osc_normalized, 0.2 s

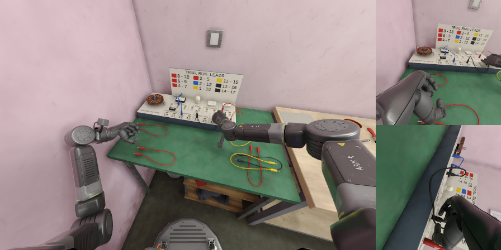R 657 -218 927, 70 -55 -45, 63 78 2, 9, tips 15 30 106, 17 65 108, 7 43 70, -10 41 61, -22 40 55. L 460 233 987, 2 -67 -74, -100 -3 0, 11, tips 17 -28 106, 17 -66 107, 6 -43 75, -10 -40 66, -21 -39 60. Base. Head 0 45. Camera 76 0 1457, 70 0 -71, 0 -100 0

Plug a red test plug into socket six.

[-0.065, 0.044, 0.058, 0.055, 0.057, -0.043, 0.69, 0.011, -0.027, -0.002, 0.004, 0.023, -0.005, 0.000, 0.001, 0.012, 0.000, -0.002, 0.013, 0.002, -0.005, 0.017, 0.000, 0.000, 0.000, 0.000, 0.000, 0.000, 0.77, 0.000, 0.000, 0.000, 0.000, 0.000, 0.000, 0.000, 0.000, 0.000, 0.000, 0.000, 0.000, 0.000, 0.000, 0.000, 0.000, 0.000, 0.000, 0.000, 0.000]
